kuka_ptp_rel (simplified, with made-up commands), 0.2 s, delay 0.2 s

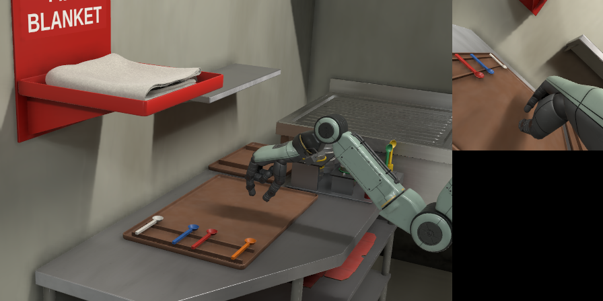R joints -56 19 111 7 -80 -12, 396 536 78, 14 18 -97, 36 91 22, 8, tips 19 37 149, 21 76 150, 8 53 89, -13 48 79. Torso joints 545. Base. Camera -1286 713 716, 95 -5 -30, -3 -100 5

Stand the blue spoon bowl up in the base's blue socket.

PTP_REL {A1 -3.51, A2 3.36, A3 -5.79, A4 -0.93, A5 0.53, A6 8.52}
GRIP(8.6)
